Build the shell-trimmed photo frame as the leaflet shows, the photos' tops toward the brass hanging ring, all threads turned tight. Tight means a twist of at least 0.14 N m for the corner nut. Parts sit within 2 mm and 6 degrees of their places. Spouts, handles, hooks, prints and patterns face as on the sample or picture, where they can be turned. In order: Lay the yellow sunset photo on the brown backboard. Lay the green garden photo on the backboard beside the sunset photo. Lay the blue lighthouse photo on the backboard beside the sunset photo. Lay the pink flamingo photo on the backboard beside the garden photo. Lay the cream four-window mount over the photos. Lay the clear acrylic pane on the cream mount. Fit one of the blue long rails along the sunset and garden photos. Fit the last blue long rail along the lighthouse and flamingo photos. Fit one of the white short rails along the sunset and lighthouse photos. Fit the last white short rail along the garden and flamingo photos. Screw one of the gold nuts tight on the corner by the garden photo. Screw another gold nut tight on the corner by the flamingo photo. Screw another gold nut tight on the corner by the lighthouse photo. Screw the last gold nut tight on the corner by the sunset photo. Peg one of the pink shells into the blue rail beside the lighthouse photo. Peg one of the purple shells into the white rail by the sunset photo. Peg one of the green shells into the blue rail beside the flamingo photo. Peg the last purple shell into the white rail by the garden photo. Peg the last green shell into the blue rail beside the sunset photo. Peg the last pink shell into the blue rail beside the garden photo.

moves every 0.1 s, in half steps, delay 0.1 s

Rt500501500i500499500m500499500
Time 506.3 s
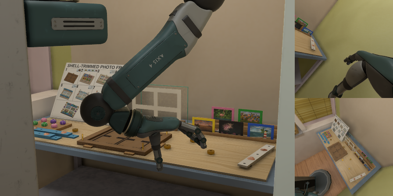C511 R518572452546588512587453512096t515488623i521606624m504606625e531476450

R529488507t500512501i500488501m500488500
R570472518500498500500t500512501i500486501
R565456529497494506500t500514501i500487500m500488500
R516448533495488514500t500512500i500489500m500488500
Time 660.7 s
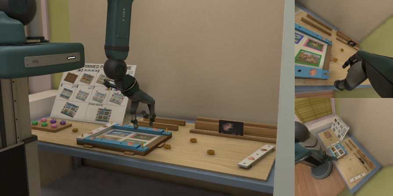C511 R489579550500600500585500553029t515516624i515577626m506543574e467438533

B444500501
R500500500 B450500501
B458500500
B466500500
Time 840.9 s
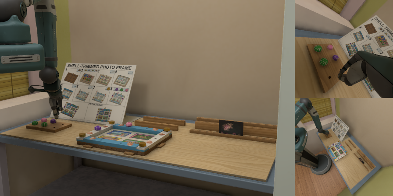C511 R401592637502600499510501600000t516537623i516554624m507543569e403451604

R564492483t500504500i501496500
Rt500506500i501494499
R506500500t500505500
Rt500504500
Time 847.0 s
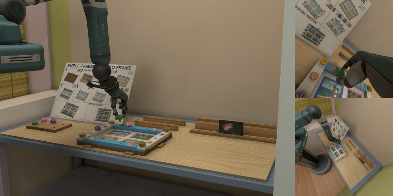C511 R472589619500600497566502575012t515527624i515564625m506545563e442449585

R628506465501524499500
R606508469499518499500
R571514478499512499500
R533522490
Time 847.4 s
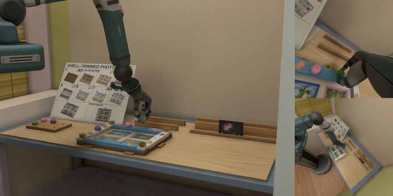C511 R495591613500600497577502564012t515527624i515564625m506545563e453453576

R510520495
hold
hold
hold
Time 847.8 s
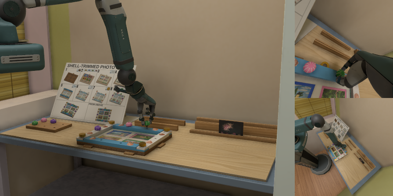C511 R498594612500600497578502563012t515527624i515564625m506545563e456457575

R501502501
R500504503
R500506503
R500506500
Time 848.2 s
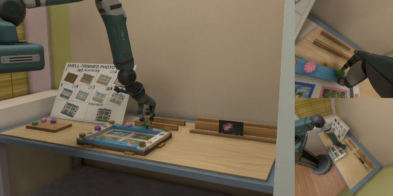C511 R498594612500600497577502563012t515527624i515564625m506545563e456458575

R500508500
R500508500
R500506500
R500506500
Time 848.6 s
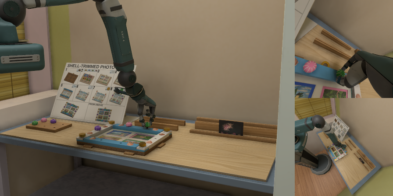C511 R498596612500600498577501563012t515527624i515564625m506545563e456459576

hold
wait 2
R499506499500500500500t502528490i505473489m500500501
R499510499t503538483i507464482
R500514500t503539482i507463481
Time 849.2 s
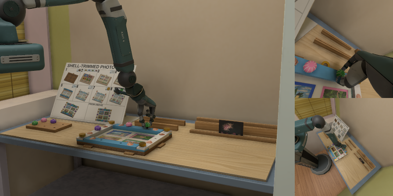C511 R498596613500600498577501563012t515527624i515564625m506545563e456459576

R500516500t504539482i507462480
R500518500i507462480m500500499
R501522501
R501522501
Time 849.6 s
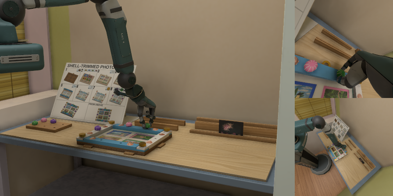C511 R498597613500600498577501563011t513528624i516564625m506545563e456461576

R503522500
R503520500
hold
hold
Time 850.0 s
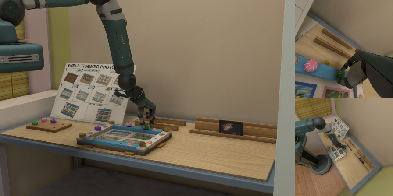C511 R498598613501600498577501563012t512527624i516563625m506545562e456462576

R500512500
R500506500
R500500500
R501494499
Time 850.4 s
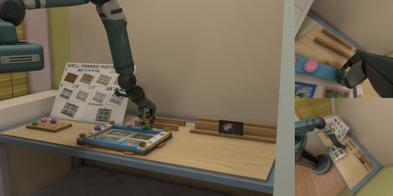C511 R498598613500600498577501563012t512527624i516563625m506545562e456462576

hold
hold
R500496500
hold
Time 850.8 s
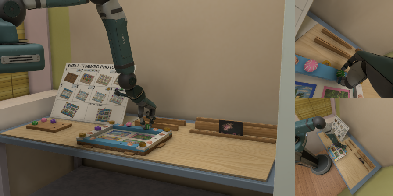C511 R498598613500600497577502563012t512527624i516563625m506545562e456461576

Rt506531488i505471487
R500498500t502511498i501490497
R500500500t500499500i500501500
Rt500497500i501503500
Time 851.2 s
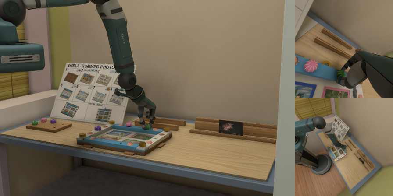C511 R498598613500600498577501563013t513526624i515563625m506545562e456461576

R500498500t500496500i501504500
R500482500t501492500i500510500m500499505
R500464500t502494500i500508500m500499506
R499448499t502498500i499505500m500500507
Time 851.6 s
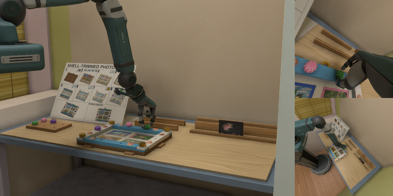C511 R498595613500600498577501563023t513519624i516572625m506544565e456460576

R490442502500498500500m500500506
R458456516500492500500m500500505
R421474531500484500500m500500504
R390494541500480500500m500500502
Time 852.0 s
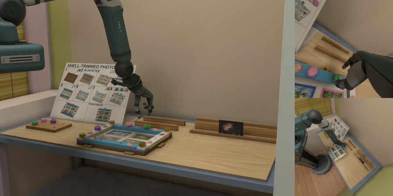C511 R490585616501600498574501567025t515519624i515574625m506544573e450449577

R376502547501476501500
R372506549501474501500
R374506550500472500500
R371508551499470501500
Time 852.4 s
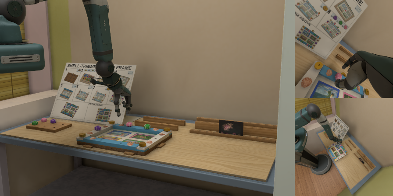C511 R465586625501600499560501580025t515519624i515574625m506544574e439447587

R371508551500470503500
R370506552501470501500
R371506551501470501500
R369506549501470501500
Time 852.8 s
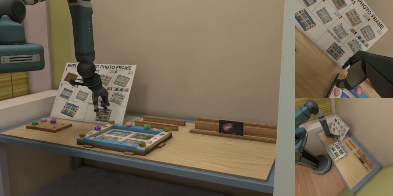C511 R443587634501600499544501590025t515519624i515574625m506544574e429447594

R368506551501468501500
R368506551501468501500
R369506549501470501500
R369508549501470501500
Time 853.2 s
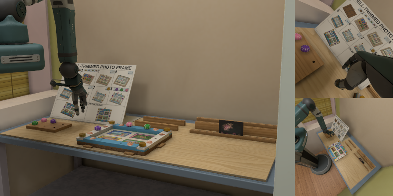C511 R414589645501600499521500598025t515519624i515574625m506544574e408449603

R369506549501472501500
R375506546500474503500
R387510541500476503500
R422524527500484500500
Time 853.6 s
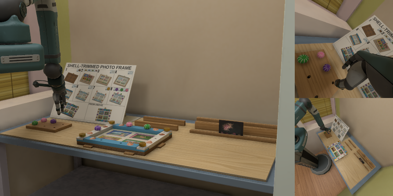C511 R389590655500600500502500600025t515519624i515574625m506544574e392452606

R461534513501492501500
R487526502
hold
R499500499500500500500
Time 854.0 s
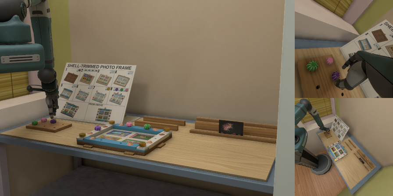C511 R384595656500600500498500600025t515519624i515574625m506544574e389457607

hold
hold
R500514500500498500500
R499526501500496497500
